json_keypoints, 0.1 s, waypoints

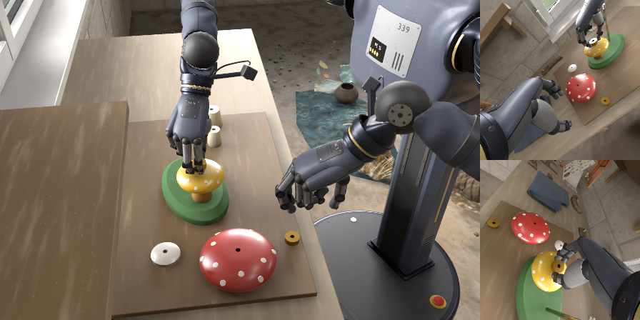R 549 -51 139, 0 0 -100, 68 74 0, 23, tips 14 28 124, 24 66 125, 6 66 125, -10 41 56, -22 41 51. L 470 220 215, 0 0 -100, -86 50 0, 54, tips 15 -12 124, 23 -81 125, 6 -81 126, -10 -40 66, -21 -39 59. Base. Camera 859 674 793, -38 -67 -64, -87 50 -1
{"right": {"points": [549.2, -50.6, 258.7, 534.7, -66.7, 138.8, 563.6, -35.1, 138.7], "thumb": [13.7, 28.2, 124.2], "index": [24.1, 65.9, 125.1], "middle": [6.2, 66.0, 125.3], "ring": [-9.7, 41.3, 56.3], "little": [-21.8, 40.9, 51.3]}, "left": {"points": [470.3, 220.5, 334.7, 438.1, 238.8, 214.7, 502.1, 201.4, 214.7], "thumb": [15.1, -12.2, 124.0], "index": [23.4, -81.2, 125.3], "middle": [6.2, -81.4, 125.5], "ring": [-9.8, -40.3, 65.9], "little": [-21.1, -39.4, 59.2]}, "base": [0.0, 0.0, 0.000]}

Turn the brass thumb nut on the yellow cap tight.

{"right": {"points": [550.1, -49.7, 258.4, 536.2, -52.4, 138.4, 563.5, -47.1, 138.4], "thumb": [16.3, 41.9, 120.0], "index": [23.0, 59.3, 123.0], "middle": [6.2, 59.0, 122.0], "ring": [-10.7, 43.3, 55.3], "little": [-21.3, 40.7, 51.3]}, "left": {"points": [470.7, 219.6, 334.9, 437.8, 238.2, 214.9, 503.0, 200.2, 214.9], "thumb": [14.4, -10.9, 123.9], "index": [23.4, -81.7, 125.3], "middle": [5.6, -82.1, 125.5], "ring": [-9.9, -40.5, 65.2], "little": [-21.5, -39.4, 58.6]}, "base": [0.4, 0.0, -0.001]}
